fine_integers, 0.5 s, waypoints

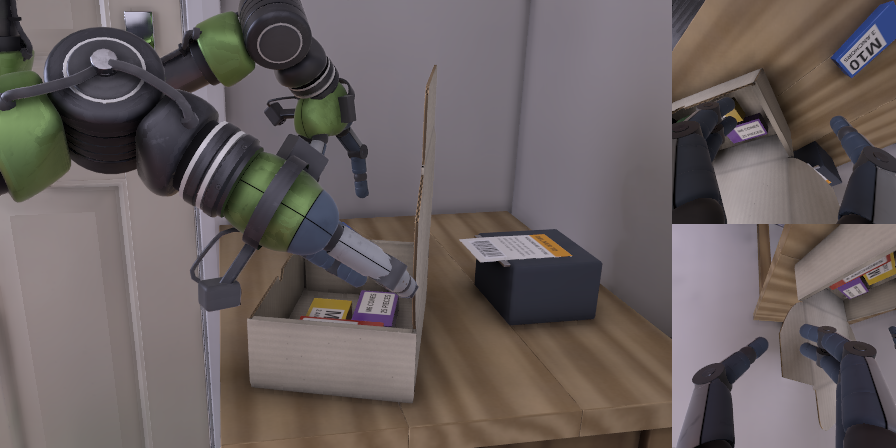R 440 -104 164, 68 39 -62, -50 87 0, 34, tips 0 -26 146, 12 25 147, -12 25 147. L 437 238 118, 12 -3 -99, 64 77 5, 105, tips 0 62 145, 12 -61 146, -12 -61 146. Base. Camera 361 -601 377, 9 94 -33, 100 -9 0
44002,-10433,16429,-5809,21785,2868,3449,0,-2633,14579,1151,2547,14714,-1152,2504,14690,43748,23810,11772,10290,28345,151,10523,0,6151,14524,1151,-6084,14648,-1152,-6080,14644,0,0,0

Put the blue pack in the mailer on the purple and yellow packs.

44004,-10433,16427,-5809,21787,2866,3435,0,-2659,14585,1152,2463,14635,-1152,2419,14647,45147,34116,9773,667,29845,231,10543,0,6179,14519,1151,-6131,14637,-1151,-6085,14635,-4,-11,2
